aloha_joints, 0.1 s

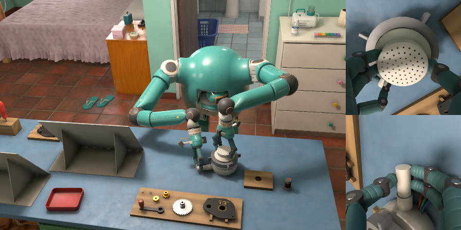R joints 87 45 -52 114 42 -86 -120, 577 -35 29, 57 19 -80, -76 -24 -61, 15, tips 0 -16 144, 12 16 145, -12 17 145. L joints 131 51 -89 88 -73 85 106, 549 72 106, 1 -1 -100, 74 67 0, 61, tips 0 39 146, 12 -39 147, -12 -38 146. Torso joints 360. Base. Camera 1775 84 1155, -81 -15 -57, -14 99 -6
[2.279, 0.891, -1.553, 1.534, -1.270, 1.476, 1.841, 0.48, 0.000, 0.039, 0.146, 0.012, -0.039, 0.147, -0.012, -0.038, 0.146, 1.527, 0.794, -0.910, 1.990, 0.737, -1.505, -2.087, 0.12, 0.000, -0.016, 0.144, 0.012, 0.016, 0.145, -0.012, 0.017, 0.145, 0.360, 0.000, 0.000, 0.000]

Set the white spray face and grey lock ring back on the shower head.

[2.269, 0.890, -1.556, 1.539, -1.280, 1.466, 1.846, 0.36, 0.000, 0.029, 0.144, 0.012, -0.031, 0.145, -0.012, -0.030, 0.145, 1.528, 0.793, -0.910, 1.991, 0.737, -1.506, -2.086, 0.00, 0.000, 0.007, 0.133, 0.012, -0.003, 0.137, -0.012, -0.003, 0.137, 0.360, 0.000, 0.000, 0.000]
